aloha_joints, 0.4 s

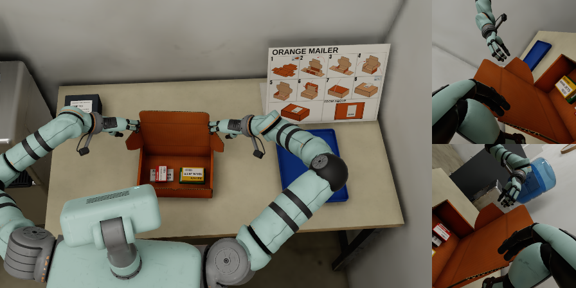R joints 107 72 -124 99 2 35 55, 509 -186 242, 23 27 -93, 12 94 31, 38, tips 13 14 105, 18 64 105, 3 64 106. L joints 48 53 -37 109 99 -59 -12, 494 98 241, 26 -24 -94, -23 92 -30, 38, tips 13 -14 104, 18 -64 105, 4 -65 106. Torso joints 287. Base. Camera -238 -185 1572, 47 1 -88, 6 -100 3
[0.837, 0.933, -0.638, 1.908, 1.728, -1.031, -0.211, 0.47, 0.013, -0.014, 0.104, 0.018, -0.064, 0.105, 0.004, -0.065, 0.106, 1.869, 1.253, -2.166, 1.726, 0.027, 0.614, 0.961, 0.47, 0.013, 0.014, 0.105, 0.018, 0.064, 0.105, 0.003, 0.064, 0.106, 0.287, 0.000, 0.000, 0.000]

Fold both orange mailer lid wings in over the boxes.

[0.839, 0.935, -0.637, 1.912, 1.729, -1.032, -0.206, 0.46, 0.012, -0.014, 0.104, 0.018, -0.064, 0.105, 0.003, -0.065, 0.105, 1.870, 1.252, -2.165, 1.728, 0.029, 0.611, 0.964, 0.47, 0.013, 0.014, 0.105, 0.018, 0.065, 0.105, 0.003, 0.064, 0.105, 0.287, 0.000, 0.000, 0.000]
